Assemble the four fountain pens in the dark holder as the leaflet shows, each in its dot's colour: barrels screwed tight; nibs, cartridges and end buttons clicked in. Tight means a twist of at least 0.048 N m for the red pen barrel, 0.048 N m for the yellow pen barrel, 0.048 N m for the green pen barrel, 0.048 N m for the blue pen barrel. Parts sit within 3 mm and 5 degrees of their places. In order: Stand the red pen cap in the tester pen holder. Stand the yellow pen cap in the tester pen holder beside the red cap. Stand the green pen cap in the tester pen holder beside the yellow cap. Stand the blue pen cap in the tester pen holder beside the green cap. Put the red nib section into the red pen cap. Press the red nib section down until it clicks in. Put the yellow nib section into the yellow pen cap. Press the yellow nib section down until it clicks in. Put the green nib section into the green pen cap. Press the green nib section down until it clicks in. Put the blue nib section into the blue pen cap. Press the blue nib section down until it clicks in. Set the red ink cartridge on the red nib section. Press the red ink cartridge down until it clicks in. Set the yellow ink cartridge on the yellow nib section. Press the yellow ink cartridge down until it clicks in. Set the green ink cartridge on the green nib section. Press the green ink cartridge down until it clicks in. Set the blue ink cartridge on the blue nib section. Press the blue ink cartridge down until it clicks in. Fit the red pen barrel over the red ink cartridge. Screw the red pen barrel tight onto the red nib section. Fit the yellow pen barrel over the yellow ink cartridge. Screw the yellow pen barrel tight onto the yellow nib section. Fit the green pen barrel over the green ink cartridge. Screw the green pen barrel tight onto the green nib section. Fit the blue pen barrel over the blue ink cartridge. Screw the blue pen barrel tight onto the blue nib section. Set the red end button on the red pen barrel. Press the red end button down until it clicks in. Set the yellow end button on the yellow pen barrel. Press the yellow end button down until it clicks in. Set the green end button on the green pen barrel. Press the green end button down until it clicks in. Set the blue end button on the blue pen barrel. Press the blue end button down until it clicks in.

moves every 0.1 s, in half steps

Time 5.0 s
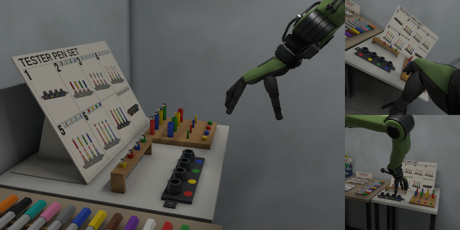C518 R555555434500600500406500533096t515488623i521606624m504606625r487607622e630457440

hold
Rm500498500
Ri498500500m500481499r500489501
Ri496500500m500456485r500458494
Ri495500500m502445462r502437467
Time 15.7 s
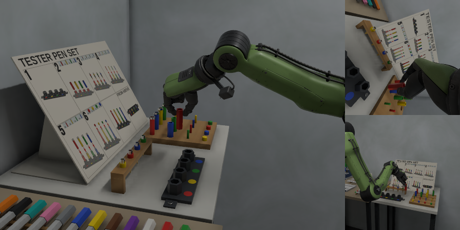C518 R510558437502583556401496510003t515533624i516560625m506544563r490542556e601539400

R498502387497470500500
R497502388497470500500
R497502388497472500500
R498502387497472500500
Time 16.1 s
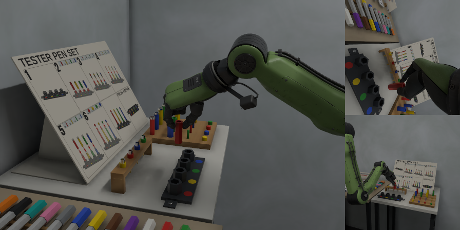C518 R509558415491583555401496489003t515533624i516560625m506544563r490542556e603545383

R498502387497472500500
R497506394497472500500
R496514408497476500500
R497522432499484499500
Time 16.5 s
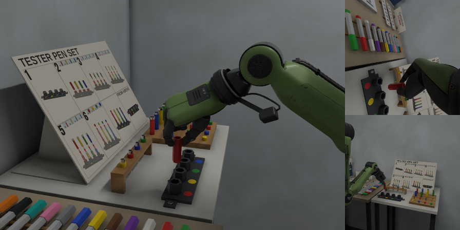C518 R509560395482584551404496472003t515533624i516560625m506544563r490542556e603547360

R499532460499492499500
R499530484
R500518494499500501500
Rt502509498i500491498m500501500r500501500
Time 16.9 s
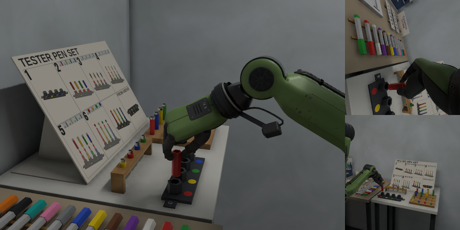C518 R508565391480584550405496470003t515533624i516560625m506544563r490542556e604547353

R499500499500500500500
hold
hold
hold
hold
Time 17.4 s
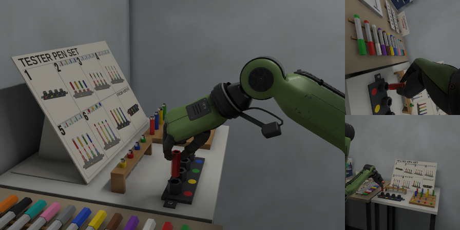C518 R508565391480584550405496470004t516534625i515560626m506545563r490543556e604547353

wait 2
R503500497
R504504496
R503508497
R501514499
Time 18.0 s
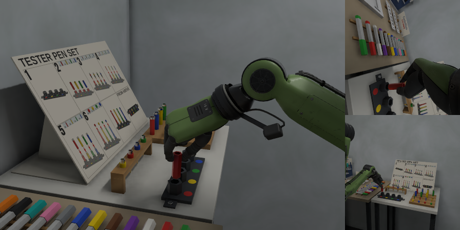C518 R509566391480584550405496469004t516534625i515560626m506545563r490543556e605547352

R500516500
R500516500
R499516501
R497520503t500509497
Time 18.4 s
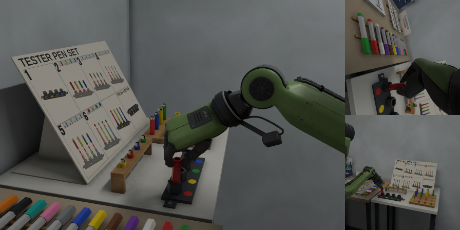C518 R509569391480584550405496470004t516534625i515560626m506545563r490543556e606546352

R497522503
R499522501
R500518500
R500512500
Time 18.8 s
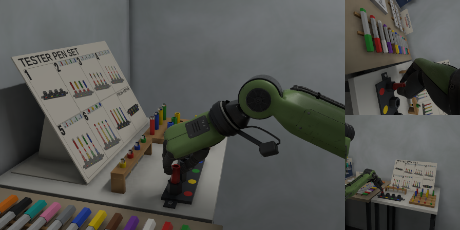C518 R508573391481584550405496470004t515534624i515560626m506545563r490543556e607546352

R500506500500500500500
hold
hold
hold
Rt500504499i501495498
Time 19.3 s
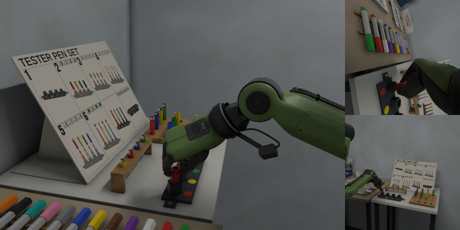C518 R508574391481584550405496470004t515534624i515560626m506545563r490543556e607546353

R501498499t500499500i500499500
R501496499t500498500i500501500
R500492500t500498500i499503500
R500478500t500497500i499504500
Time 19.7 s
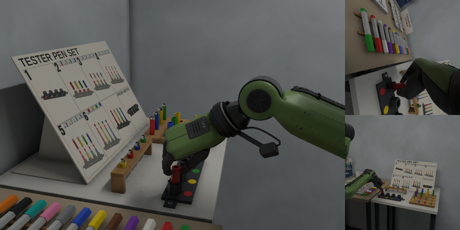C518 R508573391481584550405496470007t515531624i515562626m506545563r490543556e607546352

R500462503497502500500t500493500i499508500m500500502r500499502
R499460517497506500500t500495500i500505499m500501504r500498506
R499470534497510500500m500500505r500497507
R498482562496518498500m500497506r500498506
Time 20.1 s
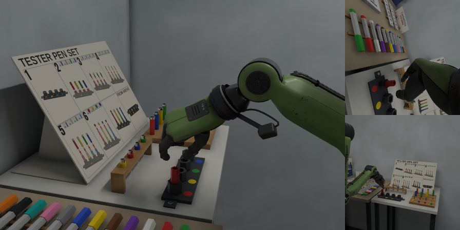C518 R508566396483585549403496475016t515526624i515568625m506545567r490540562e605547357

R498488586496526498500m500498506r500499504
R499494605496532498500m500500505
R499496610494536500500m500500502
R498496612494538500500i500499500m500500502r500500501
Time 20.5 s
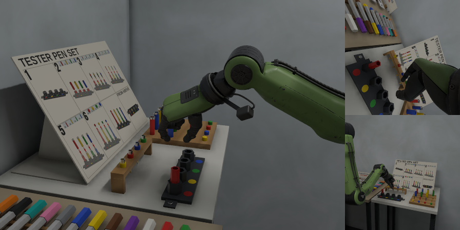C518 R508565417495587548400496498015t515526624i515569625m507543573r490540565e603546378

R498498609494538500500
R499498608496538501500
R499498605496536501500
R499498605496536501500
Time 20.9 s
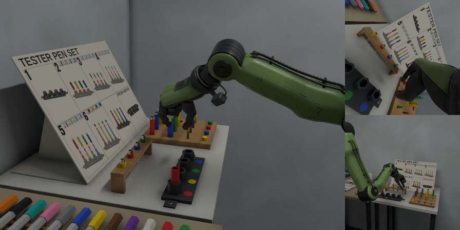C518 R509565438507589545403496524015t515526624i515568625m507543574r490540566e599541395

R501498603496538501500
R502498605496538501500
R501498606496536501500
R500498609497536503500
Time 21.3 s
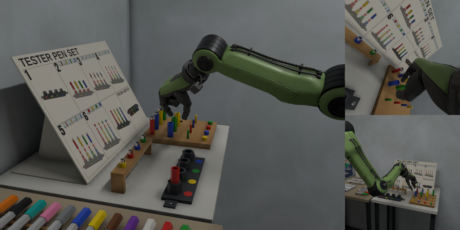C518 R509565459517591538413496549015t515526624i515568625m507543574r490540566e592535407

R500498612497536503500
R500502609497532503500
R502506599497528503500
R503514577498520504500
